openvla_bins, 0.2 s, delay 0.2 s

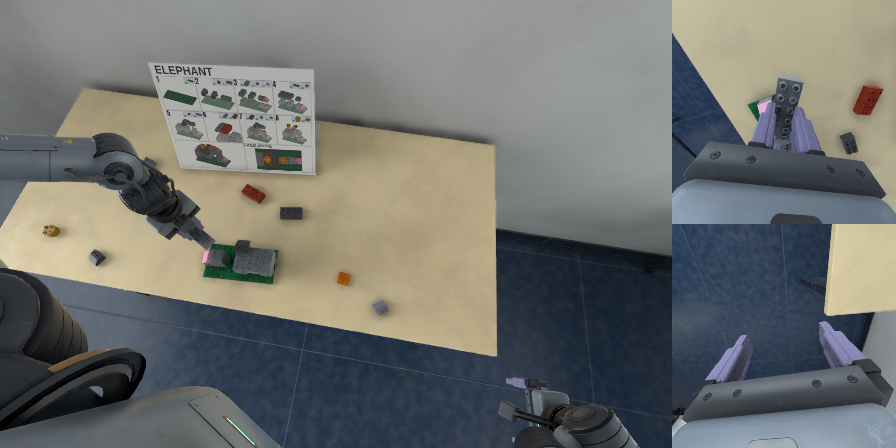R 366 374 633, 0 36 93, 7 -93 36, 94. L -357 14 788, 0 36 93, 61 -74 28, 25. Base. Camera 862, 0 -36 -93

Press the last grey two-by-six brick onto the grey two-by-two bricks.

128 128 128 128 128 128 255 150 144 122 127 114 91 2 128 128 128
